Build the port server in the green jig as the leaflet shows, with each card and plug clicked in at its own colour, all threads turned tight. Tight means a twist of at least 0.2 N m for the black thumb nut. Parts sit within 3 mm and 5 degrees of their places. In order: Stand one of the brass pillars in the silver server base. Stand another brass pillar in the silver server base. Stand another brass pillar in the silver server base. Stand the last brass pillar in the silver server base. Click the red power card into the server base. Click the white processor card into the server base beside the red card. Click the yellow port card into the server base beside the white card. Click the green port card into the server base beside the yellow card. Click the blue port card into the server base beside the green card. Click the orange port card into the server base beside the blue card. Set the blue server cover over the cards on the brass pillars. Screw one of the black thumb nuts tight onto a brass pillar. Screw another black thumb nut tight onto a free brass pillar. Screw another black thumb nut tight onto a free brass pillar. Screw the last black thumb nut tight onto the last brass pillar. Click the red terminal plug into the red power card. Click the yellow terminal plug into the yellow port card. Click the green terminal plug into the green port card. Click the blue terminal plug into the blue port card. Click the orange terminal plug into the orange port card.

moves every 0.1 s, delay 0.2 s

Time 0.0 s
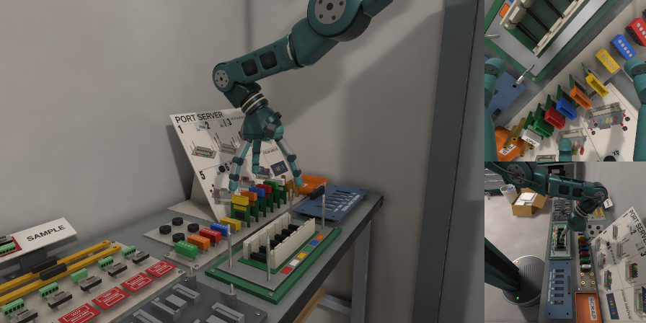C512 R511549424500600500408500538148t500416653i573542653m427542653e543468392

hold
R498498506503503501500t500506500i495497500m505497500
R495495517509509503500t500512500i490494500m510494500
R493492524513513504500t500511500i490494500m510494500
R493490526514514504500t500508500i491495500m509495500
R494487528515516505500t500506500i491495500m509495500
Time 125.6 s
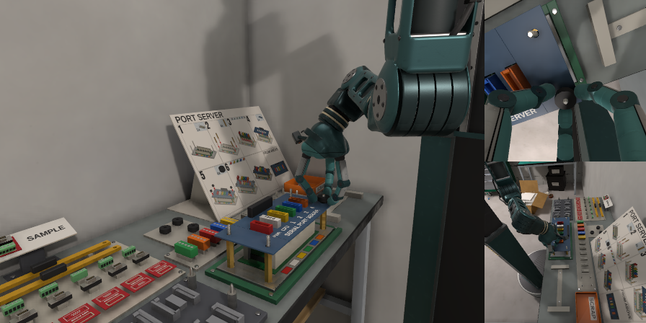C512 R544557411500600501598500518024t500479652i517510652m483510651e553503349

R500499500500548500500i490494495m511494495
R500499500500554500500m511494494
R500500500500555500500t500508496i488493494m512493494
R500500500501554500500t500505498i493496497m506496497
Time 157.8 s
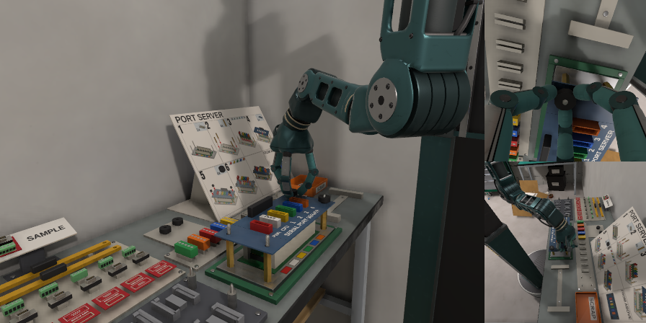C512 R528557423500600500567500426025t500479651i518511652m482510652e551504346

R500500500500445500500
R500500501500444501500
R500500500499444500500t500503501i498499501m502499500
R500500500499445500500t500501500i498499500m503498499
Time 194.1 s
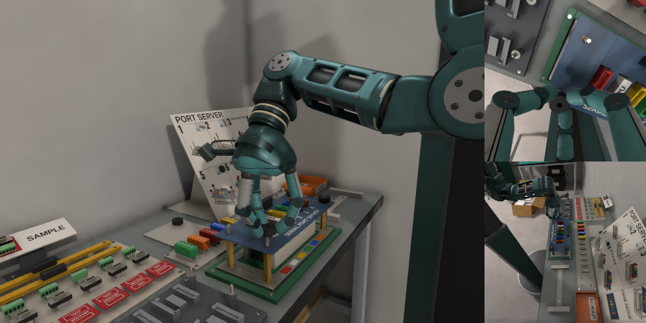C512 R507553367501600501566498575018t500480652i510505648m481511652e562503330

R500499497t499513494i497499499m512485492
R500501498t499513494i497499498m512485492
R500502500t499513494i497499498m512485492
R500502501t499513494m512485492
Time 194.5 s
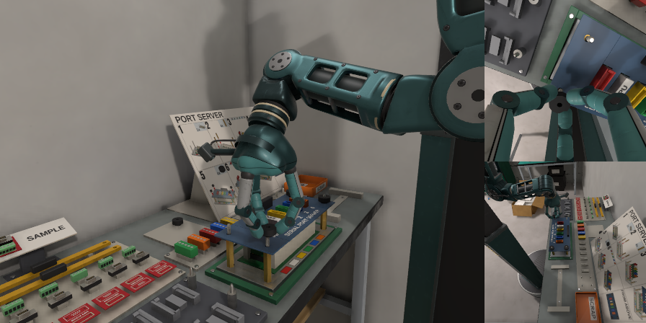C512 R507553366502600501566498575018t500480652i509505649m481511652e562502330

R500503501t499513494i498499499m512485492
R500502502t499513494m512485492
R500501502t499513494i498500499m512485492
R499500501t499513494i498500499m512485492
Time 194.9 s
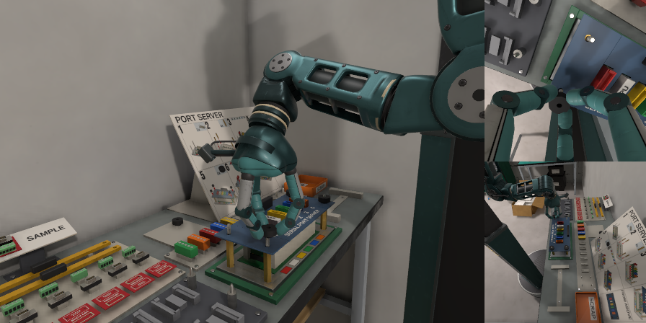C512 R507553366501600501566498575018t500480652i509505648m481511652e562502330

R498500500t499513494i497499499m512485492
R499500500t499513494i497499499m512485492
R499499500t499513494i497499499m512485492
Rt499513494i497499499m512485492
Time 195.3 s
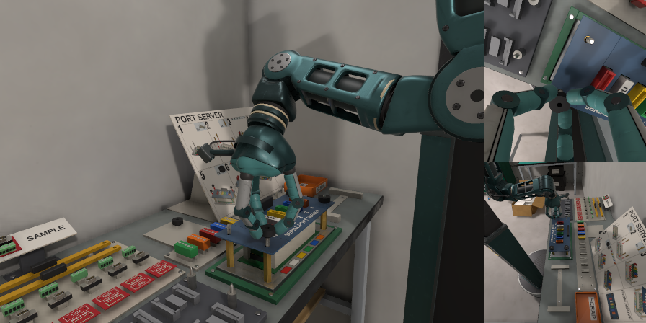C512 R507553366502600501566498575018t500480652i509505648m481511652e562502330

R500501500t499513494i497499499m512485492
R500502500t499513494i497499499m512485492
R500502500t499513494i497499498m512485492
R500502500t499513494i497499498m512485492
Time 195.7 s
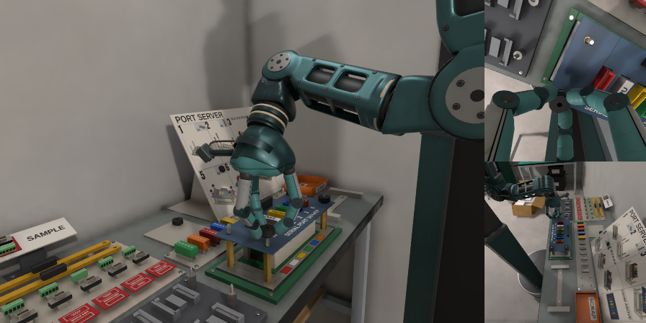C512 R507553366502600501566498575018t500480652i509505649m481511652e562502330

R500502500t499513494i497499498m512485492
R500502500t499513494i497499499m512485492
R500502500500500501500t499513494i497500499m512485492
R500503500t499513494i497500499m512485492
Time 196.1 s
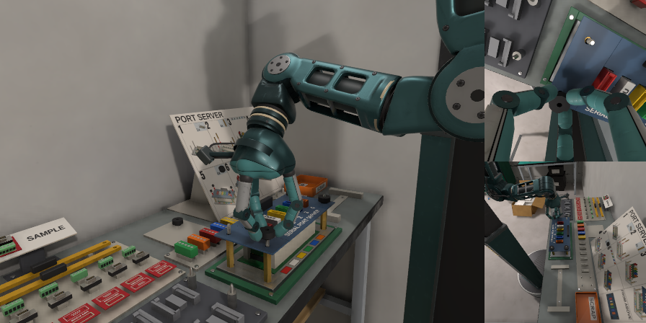C512 R507554366502600501566498575018t500480652i509505648m481511652e562502330

R500503500501500501500t499513494i497499499m512485492
R500502500t499513494i497499499m512485492
R500502499501501500500t499513494i497499499m512485492
R500502500t499513494i497499498m512485492
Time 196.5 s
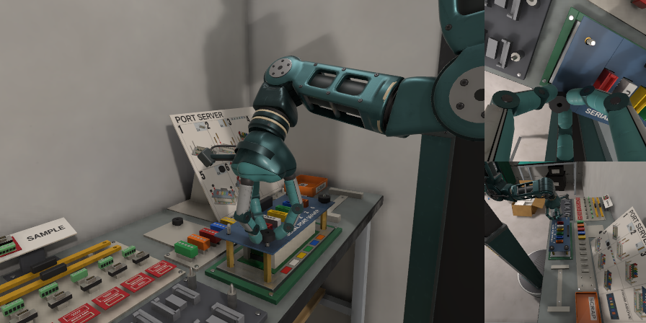C512 R507555366500600502567498575018t500480652i509505649m481511652e563502330

R500502500501500501500t499513494i497499498m512485492
R500502500t499513494i497499498m512485492
R500502500t499513494i497500499m512485492
R500502500501500500500t499513494i497500499m512485492
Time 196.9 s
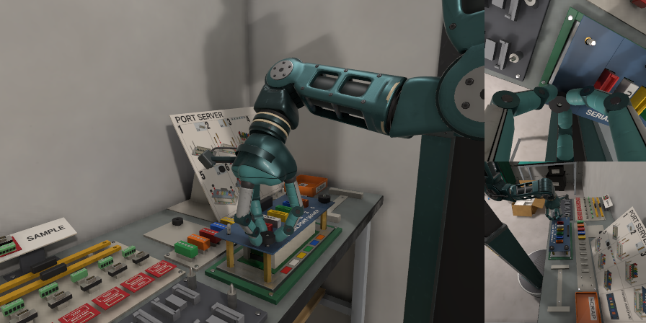C512 R507556366500600503567498574018t500480652i509505648m481511652e564502329

R500502500t499513494i497500499m512485492
R499502500501500501500t499513494i497499498m512485492
R500503500t499513494i497499498m512485492
R500503500t499513494i497499498m513485492
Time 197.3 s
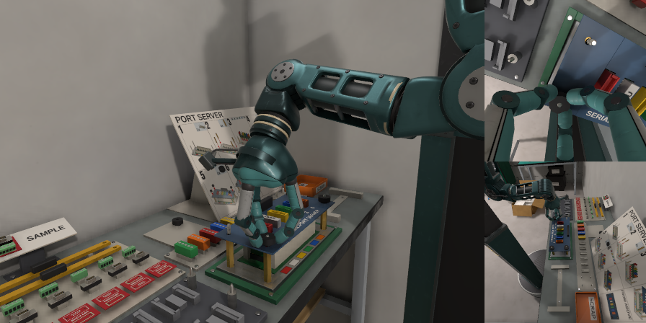C512 R507557366499600505567497574018t500480652i510506648m481511652e564502328

Rt499513494i497499499m512485492
Rt499513494i497500499m512485492
Rt499513494i497500499m512485492
Rt499513494i496500498m512485492
Rt499513495i496500499m512485493
R499500500t499513495i496500499m512485493
Rt499513494i496500499m512485492
Rt499513494i496500498m513485492
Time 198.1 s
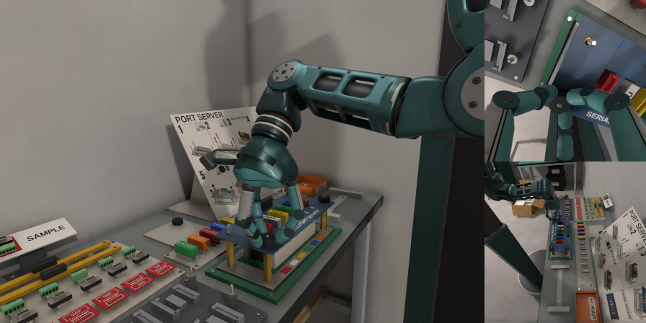C512 R507557366499600505567497574018t500480652i510506648m481511652e564502328

R500501500t499513493i496500498m513485492
Rt499513494i496500498m513485492
Rt499512494i496500498m513485492
Rt499512495i497500499m512485493
R500502500500502500500t499512495i497500499m512485493
R500502500500515500500t499512495i497500499m512485493
R501502501500530500500t499512495i497500499m512486493
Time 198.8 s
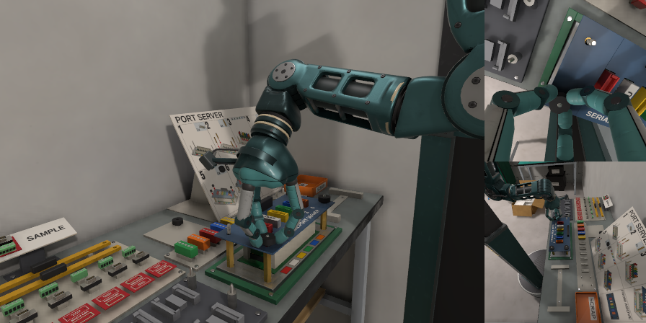C512 R507557366499600505568497574018t500480652i510506648m481511652e564502328

R502502501500537500500t499512495i497500499m512486493
R502502500500539500500t499512495i497501499m512486493
R502502500501539500500t499512495i497501499m512486493
R502502500501539500500t499509496i497500499m511490495
